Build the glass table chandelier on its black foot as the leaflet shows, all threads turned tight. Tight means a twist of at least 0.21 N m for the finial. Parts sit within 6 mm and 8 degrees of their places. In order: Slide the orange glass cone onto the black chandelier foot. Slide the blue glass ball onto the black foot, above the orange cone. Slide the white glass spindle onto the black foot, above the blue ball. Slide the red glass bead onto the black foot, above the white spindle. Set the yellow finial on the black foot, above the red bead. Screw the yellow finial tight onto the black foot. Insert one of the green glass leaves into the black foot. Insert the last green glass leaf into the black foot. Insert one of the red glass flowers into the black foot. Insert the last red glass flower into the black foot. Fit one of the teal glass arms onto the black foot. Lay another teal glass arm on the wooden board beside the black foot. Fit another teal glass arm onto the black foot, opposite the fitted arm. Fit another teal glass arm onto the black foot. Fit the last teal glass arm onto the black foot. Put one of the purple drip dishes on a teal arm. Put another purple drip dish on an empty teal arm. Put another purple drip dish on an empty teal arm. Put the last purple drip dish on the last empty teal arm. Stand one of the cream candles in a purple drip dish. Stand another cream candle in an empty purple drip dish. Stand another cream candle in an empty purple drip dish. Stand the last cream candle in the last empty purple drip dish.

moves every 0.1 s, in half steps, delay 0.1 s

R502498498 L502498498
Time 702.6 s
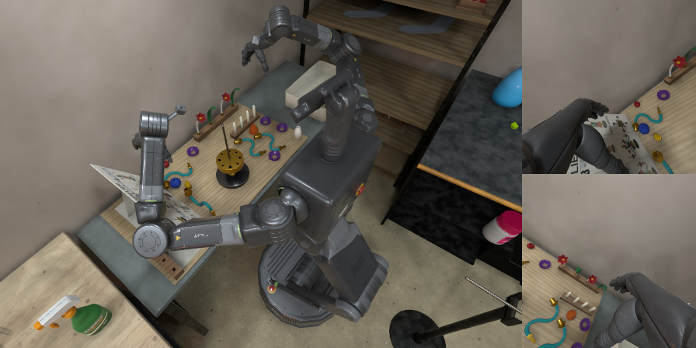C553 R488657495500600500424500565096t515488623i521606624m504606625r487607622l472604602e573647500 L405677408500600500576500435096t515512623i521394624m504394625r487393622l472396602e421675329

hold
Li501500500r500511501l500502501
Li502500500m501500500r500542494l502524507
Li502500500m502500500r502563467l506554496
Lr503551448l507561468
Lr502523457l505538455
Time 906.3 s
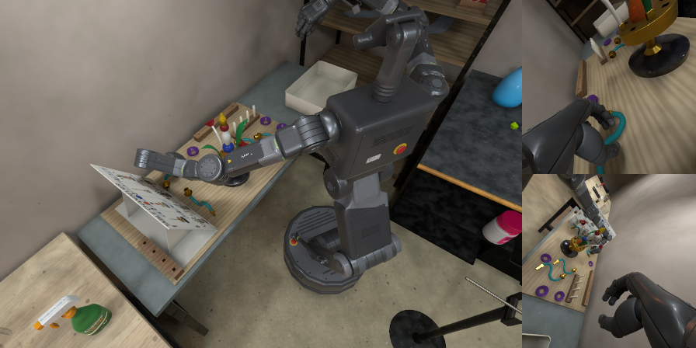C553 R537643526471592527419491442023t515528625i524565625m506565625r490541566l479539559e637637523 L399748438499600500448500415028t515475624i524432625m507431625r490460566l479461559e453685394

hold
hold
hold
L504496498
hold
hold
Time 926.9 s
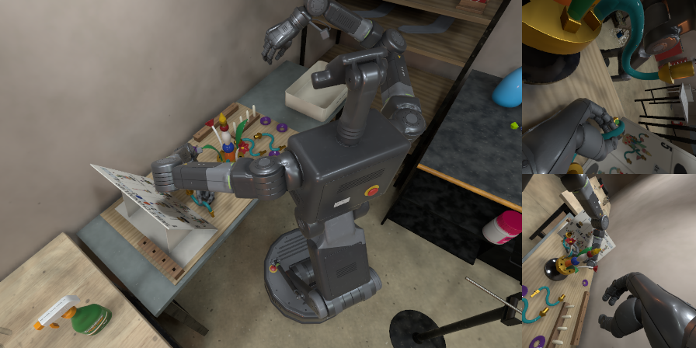C553 R505643486471592527419491442023t515528625i524565625m506565625r490541566l479539559e605637483 L431740395495514401424435494008t515465624i524442625m506442625r490460563l479460557e420674381

Lr500500497l500500498
Lt503473488r500500497l500500498
Lr500500497l500500498
L502494500
L502476500r500499497l500499498
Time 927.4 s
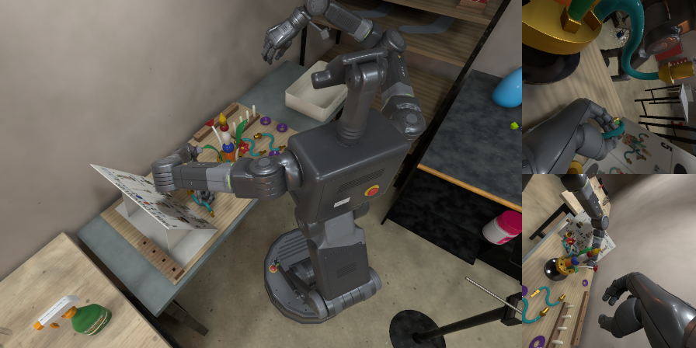C553 R505643486471592527419491442023t515528625i524565625m506565625r490541566l479539559e605637483 L431739395495514401424435494008t516465624i524442625m508442625r490460559l479460554e420674381

L498454500
L488430503502498502500e489456483
L476412507504492506500m497516492r499499499l500499498e487442481
L465400510509474516500e484440461
L459396510515458527500e485446437
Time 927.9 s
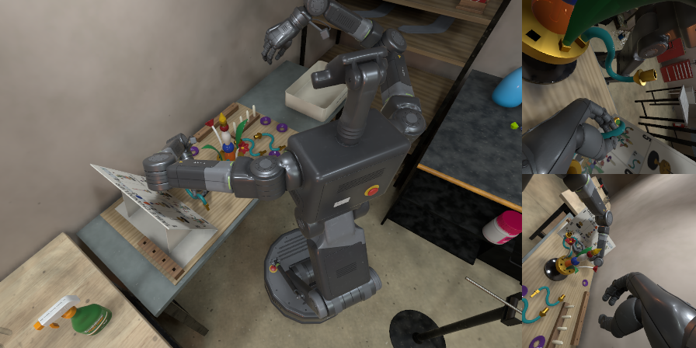C553 R505643486471592527419491442023t515528625i524565625m506565625r490541566l479539559e605637483 L425719397506519402431430482008t515465624i524442625m505441626r490458556l478458551e417662375

L456394508519448529500r500498499e490454423
L457392510517444525500e493452434
Re500502500 L465396520515442519500e498454454
L474396533513442513500e502460468
L490402548512442507500e501474482
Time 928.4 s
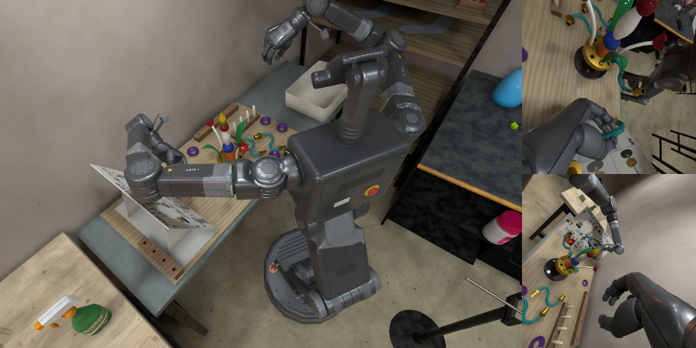C553 R505643486471592527419491442023t515528625i524565625m506565625r490541566l479539559e605637483 L417693403548537420464426444008t515465624i524442625m504441626r490457556l478458551e415651359

L505410558510442503500e503478486
L521426567508442496500
L530438574506442492500
L540450578505444484500
L546460580503448480500
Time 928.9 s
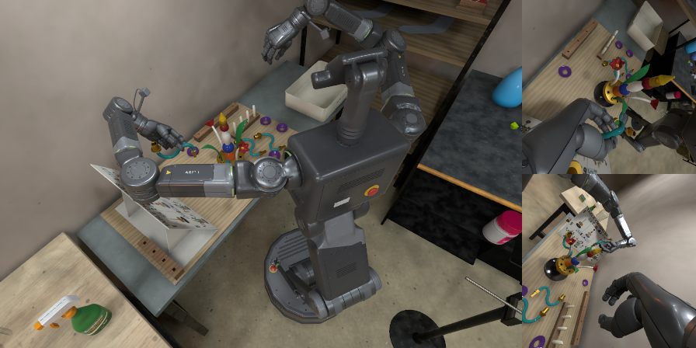C553 R505643486471592527419491442023t515528625i524565625m506565625r490541566l479539559e605637483 L424678421580537452490431429008t515465624i524442625m504441626r490457556l478458551e416647357

L552470583501450474500t504474489i497514494m501517491
L556474585501456474500
L558474585501472482500
L558472587500488492500
L559468591
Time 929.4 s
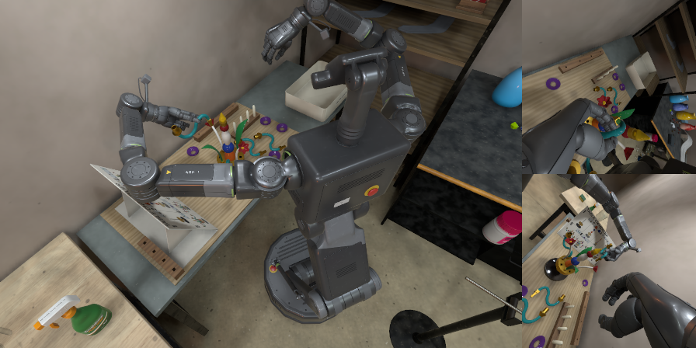C553 R505643486471592527419491442023t515528625i524565625m506565625r490541566l479539559e605637483 L439669447595522479500432427008t514465624i524443625m510442625r490457556l478458551e416647361

L557468591
L554466589
L550462587e516490581
L544460578t506474489i497512495e518496577
L537464566e518504571
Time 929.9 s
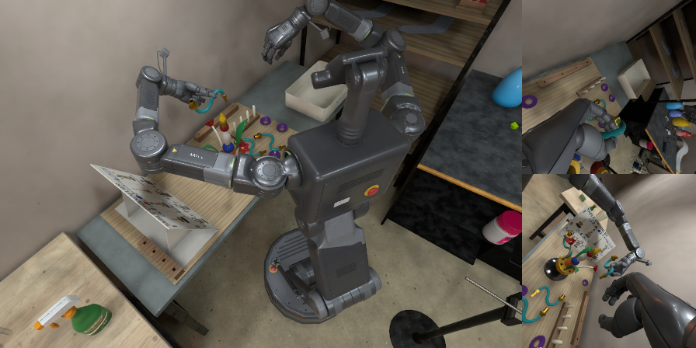C553 R505643486471592527419491442023t515528625i524565625m506565625r490541566l479539559e605637483 L451661469595522479500432427008t515465624i524442625m510442625r490457556l478458551e419644382

L522476539e512506547
Le505502514
hold
L502498496t506474489m495517490
L504494498
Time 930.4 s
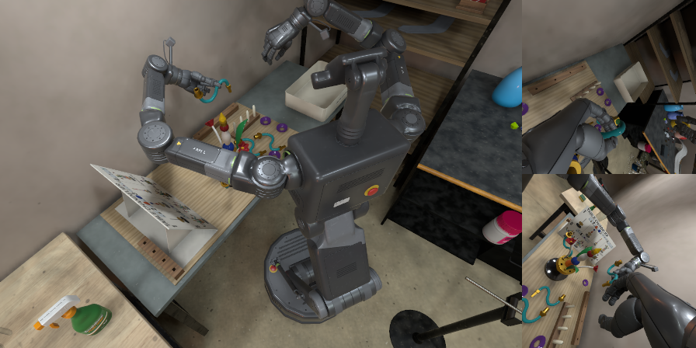C553 R505643486471592527419491442023t515528625i524565625m506565625r490541566l479539559e605637483 L452659473595522480500432426008t515465624i523442625m510442625r490457556l478458551e420644387

B500500502
B500499508
B500497518
B500495528
B500493537
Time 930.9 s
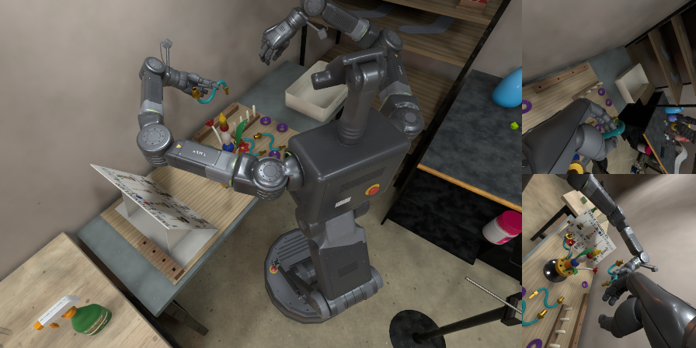C553 R500643484469592525423491437023t515528625i524565625m506565625r490541566l479539559e601637486 L448659467596522485505432427008t516465624i523442625m509442625r490457556l478458551e421644382

B500492545
B501491553
B501490559
B501489566
B500488571
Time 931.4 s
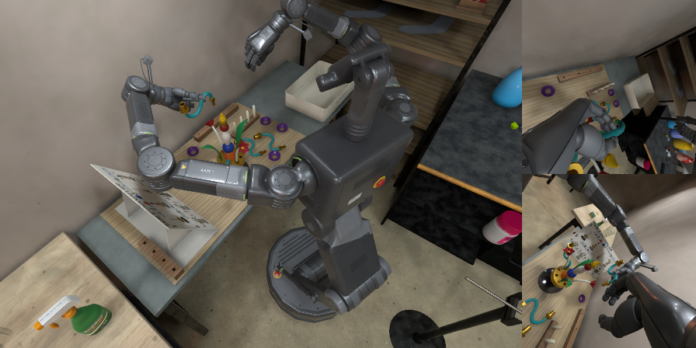C553 R483643473464592518438491422023t515528625i524565625m506565625r490541566l479539559e582637497 L436659446597522507520432429008t516465624i523442625m509443625r490457556l478458551e428644358

B501487575
B501486579
B501486581
B501486582
B501486582
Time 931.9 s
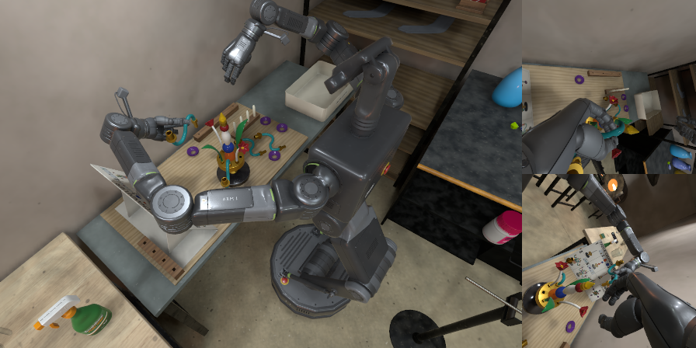C553 R467643455461592508461491408023t515528625i524565625m506565625r490541566l479539559e553637505 L429659416592522532539432437008t516465624i523442625m509443625r490457556l478458551e446644327

Lt506473488m496518490 B501486581
B501486579
Lm498517491 B501487575
Lm502512494 B501488570
Lt503473489m504509495 B501489565
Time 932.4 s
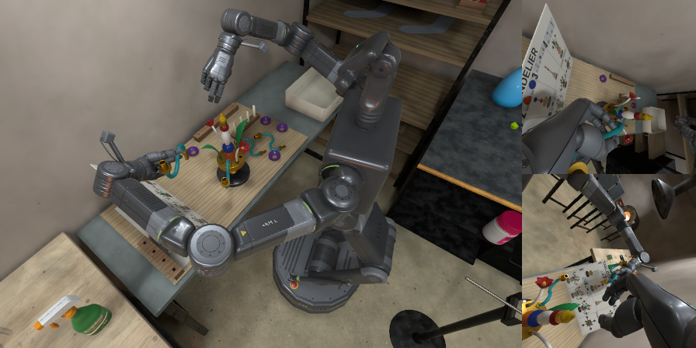C553 R455643432460592496489491401023t515528625i524565625m506565625r490541566l479539559e524637504 L430659384579522557555432451005t519463623i523440625m502447623r490457556l478458551e472644303

Lt501476490i498516494 B500490559
Lt500477490m501509494 B500491551
Lt499477490m499511493 B500493542
B500494534
B500496525
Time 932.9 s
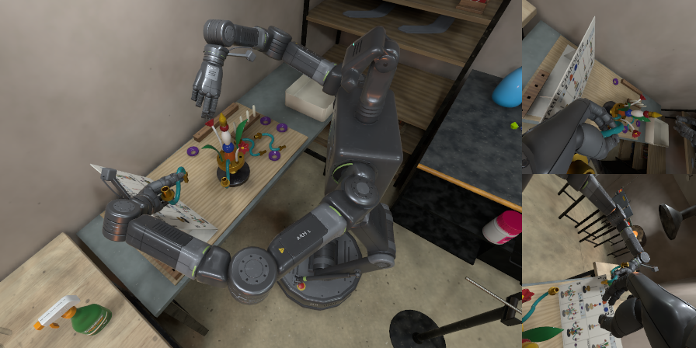C553 R451643416461592489507491401023t515528625i524565625m506565625r490541566l479539559e506637499 L435659364567522570563432462005t519463623i523440625m505446624r490457556l478458551e491644292

Lt498477490m501510494 B500497516
hold
hold
hold
R480524533500500502500 L535512522496508506500t502481491m499506498 B500500501
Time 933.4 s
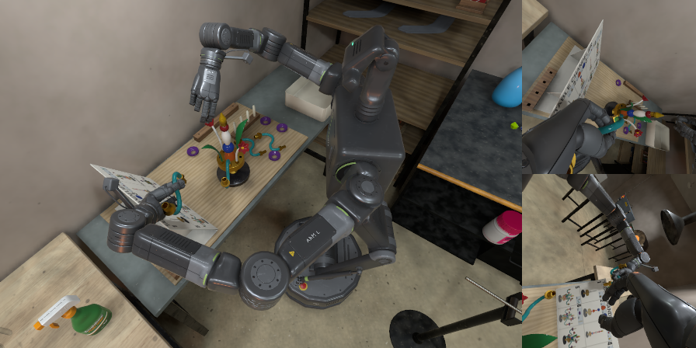C553 R451643414461591488510491401023t515528625i524565625m506565625r490541566l479539559e503637498 L436659362566523572564432463000t516454621i522447623m506451621r490457556l478458551e494644291

R459550566498502506500 L568528542491518514500
R446564585498502506500 L575530552483536525500
R448562585498502508500 L566522549474554537500i498511496m499507497
R446564581498502506500 L558518547472568543500t502482491e470470543
R446564579498502506500 L558520545474572543500m500506497e470466547
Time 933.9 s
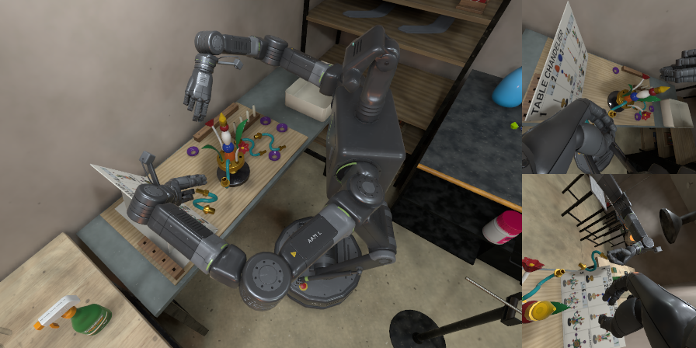C553 R438658432457589487509490401023t515528625i524565625m506565625r490541566l479539559e506649506 L452667371577550540563441450000t516452620i523445624m505454621r490457556l478458551e493642293

R446560577498502506500 L558520543476572539500i498513495
R448560577500502508500 L562520543478574537500t499509505i501500501m502493505r500503510l501503509
R448560577500502508500e508530508 L562518545480574533500t498506505i501503501m501495505
R448560575498502508500 L562518549482576531500t498504503i500504500
R465540552 L542512534489554521500t498502500i499504499m500498501
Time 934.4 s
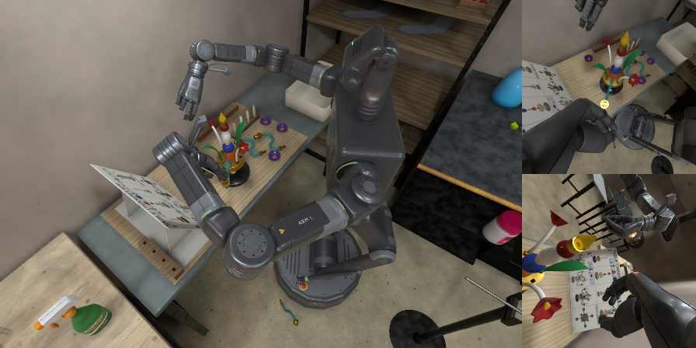C553 R422676454451586486508488401023t515528625i524565625m506565625r490541566l479539559e509658509 L468674381559576474536446424000t517455624i524445626m506452624r490460565l479461559e485636306

R487518521500502502500 L521504515t498498499i499504498m501500500r500500499l500499499
L506498498500504502500m501500500r500500497l500500498
L502498494m500499501l501500497
Li499504499r500500497l501500498
Lt499499499r500499498l500499498
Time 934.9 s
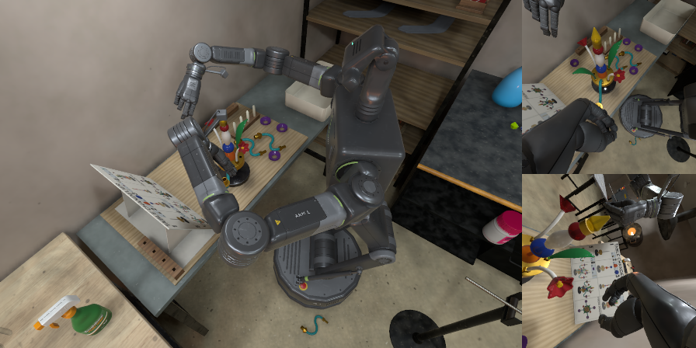C553 R421677455451586486507488401023t515528625i524565625m506565625r490541566l479539559e509660509 L469674382556577470533446423000t517455624i524445626m506452624r490460562l479461556e484635309

Lr500499498
Ll500499499
hold
hold
hold
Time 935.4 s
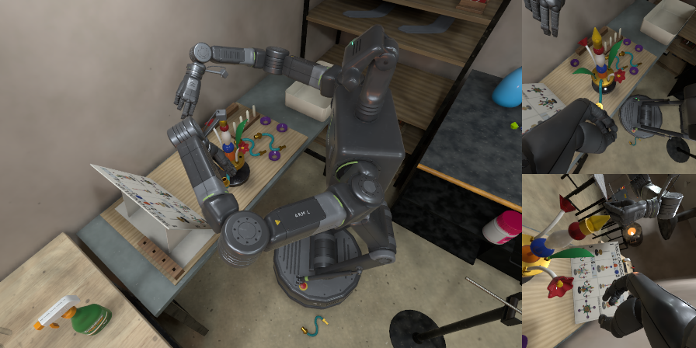C553 R421677455451586486507488401023t515528625i524565625m506565625r490541566l479539559e509660509 L469674382556577470533446423000t517455623i524446626m506452624r490459561l479460555e484635309

hold
Lm500498501
hold
hold
Li499503499
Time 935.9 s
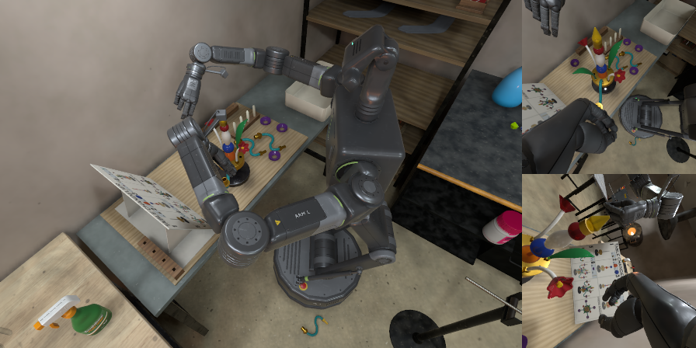C553 R421677455451586486507488401023t515528625i524565625m506565625r490541566l479539559e509660509 L469674382556577470533446423000t517455623i524446626m506452624r490459561l479460555e484635309

Lt499499499
hold
Li500503499m500498501
hold
hold
hold
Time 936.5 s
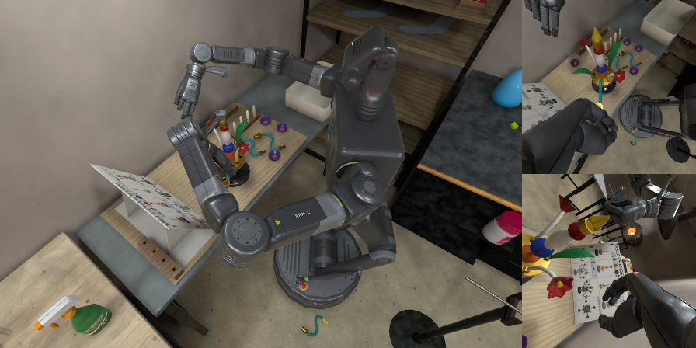C553 R421677455451586486507488401023t515528625i524565625m506565625r490541566l479539559e509660509 L469674382556577470533446423000t517455623i525446626m506452624r490459561l479460555e484635309

L500492498500496504500
L487464489495478526500t498502500i499501499m500496501
L471432480487458549500t498510501i500494500m500488502r500500502l500500502
L463414476481446559500t498518501i500486500m500483501r500500503
L465418478479446557500t499517501i500486500m500483501r500499503
L479446487484466535500r500500502l500500502
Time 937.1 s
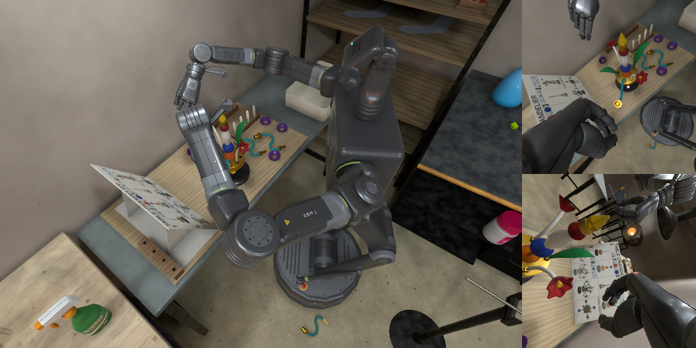C553 R421677455451586486507488401023t515528625i524565625m506565625r490541566l479539559e509660509 L461662378536590476570457443015t515468624i524437626m506439625r490459563l478460557e491622305

L490478495493486514500r500500502
Lm501499499
Lr500501501l500501501
L504500498500502500500
Lr500501501
